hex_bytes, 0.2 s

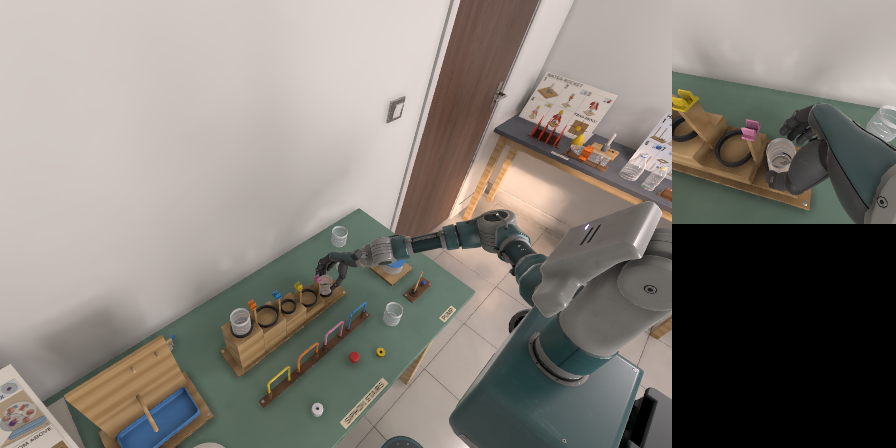R 45 929 701, -43 83 -36, -65 -1 76, 54, tips 15 12 124, 21 81 126, 4 81 125, -12 82 122, -28 84 109. Base. Camera 1005, 6 69 72, 100 -8 0

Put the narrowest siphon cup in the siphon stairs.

84B8106E57D580284A5FE8007D980080082880080481E8008008298007FF823800800800800
